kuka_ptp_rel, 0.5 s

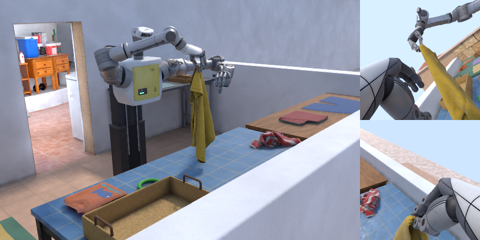R joints 99 63 -68 85 -69 60 -151, 639 -68 555, -10 38 -92, 91 42 7, 0, tips 17 40 135, 26 54 136, 9 55 137, -11 51 132. L joints 42 87 -52 122 4 16 78, 560 187 402, 32 -62 -71, -34 63 -70, 50, tips 13 -18 134, 25 -84 135, 7 -84 135, -11 -84 132. Torso joints 780. Base. Camera 1850 -1432 810, -68 68 -28, 71 70 -3

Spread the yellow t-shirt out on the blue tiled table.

R: PTP_REL {A1 9.76, A2 0.20, A3 -6.29, A4 4.13, A5 -12.23, A6 3.85, A7 13.17}
L: PTP_REL {A1 -0.28, A2 -0.20, A3 0.05, A4 -0.06, A5 -0.05, A6 -0.03, A7 -0.23}
L: GRIP(49.7)
SET_torso({t1 2.1})
